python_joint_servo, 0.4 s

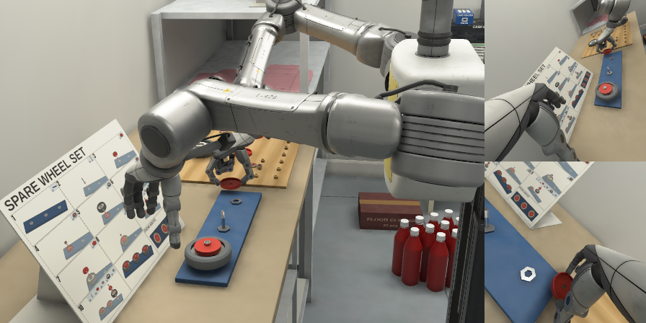R joints 95 55 -101 124 -132 60 -87, 518 -107 36, -1 0 -100, 98 22 -1, 33, tips 14 16 126, 17 84 126, 7 47 72, -11 45 65. L joints 57 112 -51 120 124 -51 -23, 501 443 231, 0 0 -100, -71 70 0, 104, tips 9 10 133, 25 -112 135, 6 -113 135, -11 -113 131. Torso joints 654. Base. Camera 186 1227 708, 20 -89 -41, -98 -20 -4
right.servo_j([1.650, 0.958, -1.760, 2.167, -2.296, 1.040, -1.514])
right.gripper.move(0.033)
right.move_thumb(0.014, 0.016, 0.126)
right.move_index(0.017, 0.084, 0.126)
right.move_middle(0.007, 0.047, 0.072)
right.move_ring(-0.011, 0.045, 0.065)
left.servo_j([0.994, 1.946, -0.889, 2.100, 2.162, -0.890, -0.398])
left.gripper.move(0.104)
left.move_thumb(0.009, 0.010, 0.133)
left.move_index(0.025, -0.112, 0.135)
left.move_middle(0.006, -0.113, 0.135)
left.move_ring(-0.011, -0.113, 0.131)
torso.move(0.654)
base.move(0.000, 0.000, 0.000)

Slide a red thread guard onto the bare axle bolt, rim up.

right.servo_j([1.698, 0.726, -1.677, 2.103, -2.208, 1.228, -1.349])
right.gripper.move(0.018)
right.move_thumb(0.014, 0.020, 0.126)
right.move_index(0.016, 0.081, 0.126)
right.move_middle(0.007, 0.047, 0.073)
left.servo_j([0.993, 1.947, -0.889, 2.102, 2.163, -0.888, -0.398])
